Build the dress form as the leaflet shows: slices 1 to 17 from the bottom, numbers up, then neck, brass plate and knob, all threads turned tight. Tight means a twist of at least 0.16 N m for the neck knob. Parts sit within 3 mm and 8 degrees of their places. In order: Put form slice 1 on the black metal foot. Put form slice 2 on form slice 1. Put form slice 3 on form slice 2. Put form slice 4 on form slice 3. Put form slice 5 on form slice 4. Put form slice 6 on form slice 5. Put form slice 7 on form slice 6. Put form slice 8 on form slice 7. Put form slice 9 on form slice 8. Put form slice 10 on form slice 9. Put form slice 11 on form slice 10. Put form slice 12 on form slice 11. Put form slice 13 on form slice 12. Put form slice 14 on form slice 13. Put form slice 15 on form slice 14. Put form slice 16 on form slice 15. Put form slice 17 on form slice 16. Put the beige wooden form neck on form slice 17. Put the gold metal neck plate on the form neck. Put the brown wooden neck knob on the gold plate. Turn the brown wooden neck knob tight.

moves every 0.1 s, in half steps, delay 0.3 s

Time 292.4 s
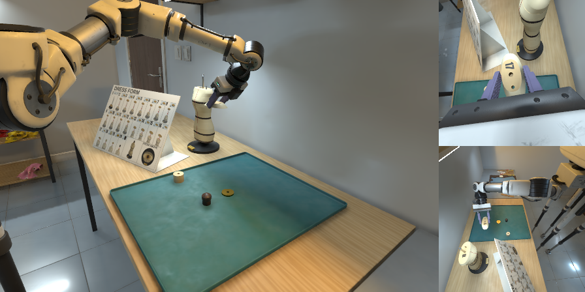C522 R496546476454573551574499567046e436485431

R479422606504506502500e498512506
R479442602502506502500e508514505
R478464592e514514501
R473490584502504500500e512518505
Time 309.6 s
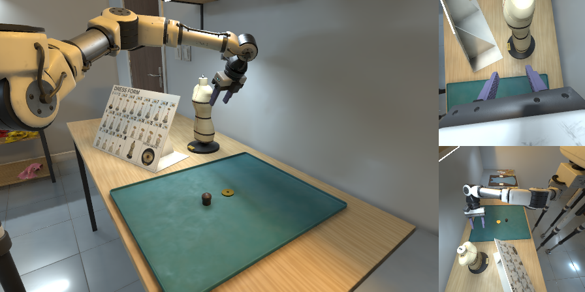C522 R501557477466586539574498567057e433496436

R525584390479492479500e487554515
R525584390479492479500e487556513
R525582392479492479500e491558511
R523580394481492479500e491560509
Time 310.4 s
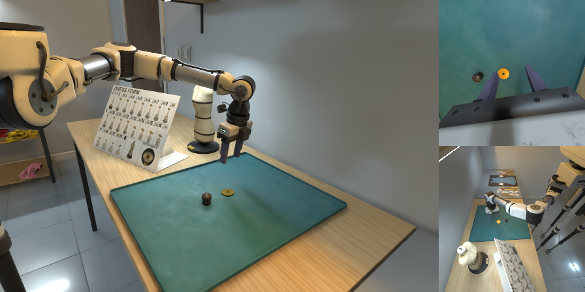C522 R512593430492599508565499576057e429519440

R503518480496500496500
hold
R502500498
R500500500
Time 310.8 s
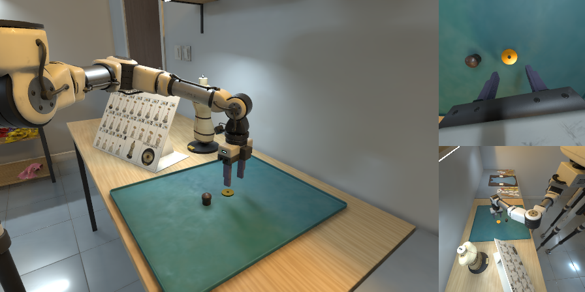C522 R514601419500600501563499578057e428525441

hold
R498504502
R494508504
R489516511
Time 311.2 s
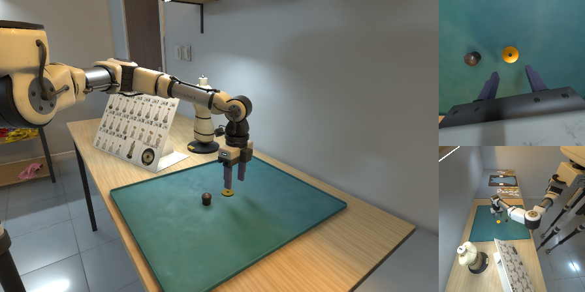C522 R515601419500600501563500578057e429525441

R483528517
R481536517
R485540515
R491536509
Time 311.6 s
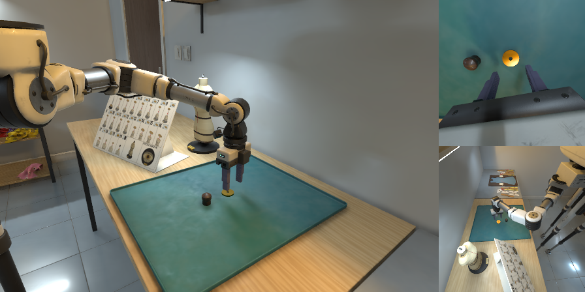C522 R512605421500600501563500578057e426527441

R496526504
R498514502
R500506500
hold
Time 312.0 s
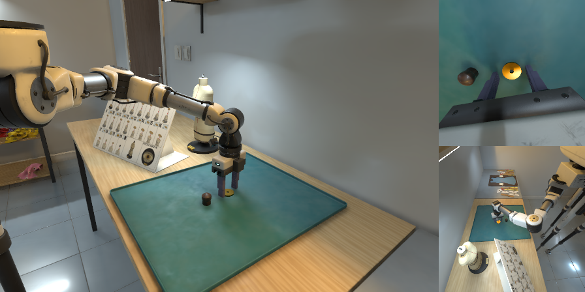C522 R510612423500600501563500578057e424531441

hold
R500504498500500500478
hold
hold
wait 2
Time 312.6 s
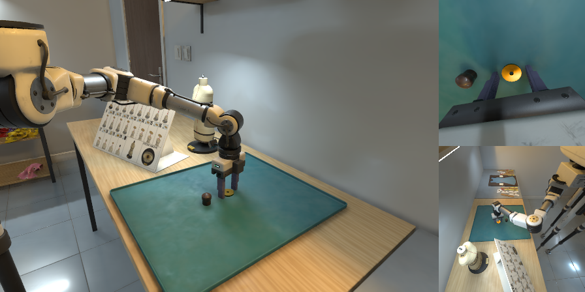C522 R510613423500600501563499578057e424531441

hold
hold
hold
hold
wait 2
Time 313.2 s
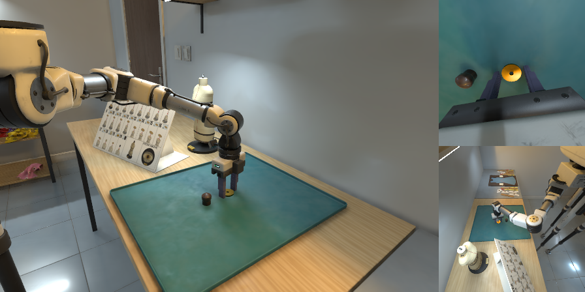C522 R510613423500600501563499578039e424531441

hold
R500492500e504490500
R500476500e498478502
R500448506
R501424516500502500500
R502404534500506500500
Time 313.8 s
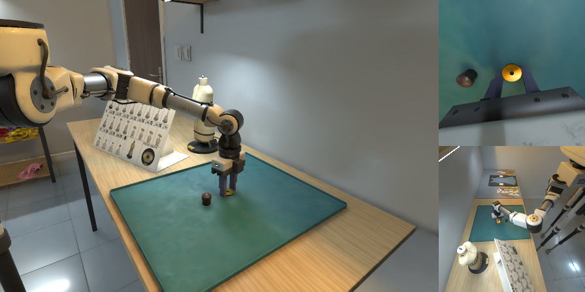C522 R510611423500600501563499578039e424529441

R503394548500508500500e488444501
R504390560498510500500e490444499
R506392568500510500500e496448496
R505394572500512500500e498452494
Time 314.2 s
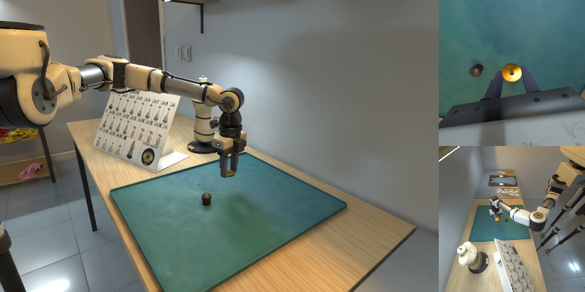C522 R510591430501600501565499576039e421520441

R505394576500512500500e504454494
R503398578500512500500e508458493
R501402580500512500500e511458491
R498404584502512500500
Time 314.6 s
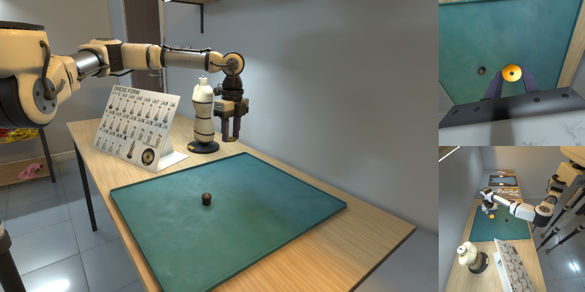C522 R511567445501600500572499570039e420509440

R496406588502512500500
R492410589502510500500
R486418589502510500500e531466488
R481434579502508500500e531470490
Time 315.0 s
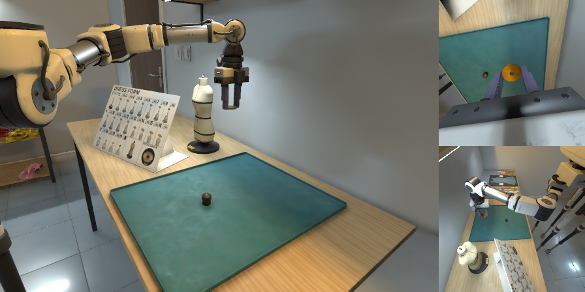C522 R511546463501600500578499563039e424501438

R476450568e524480492
R479472549502502500500e514488495
R484488531
R491496515
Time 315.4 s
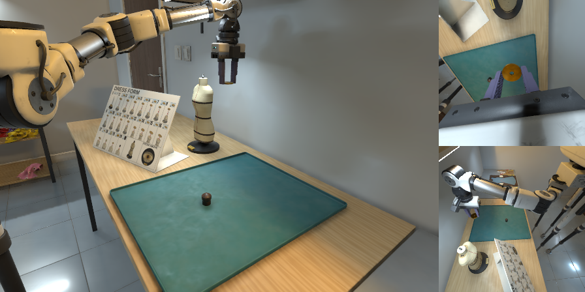C522 R507531480501600500581499559039e430495436

R496500504500500502500
hold
hold
hold
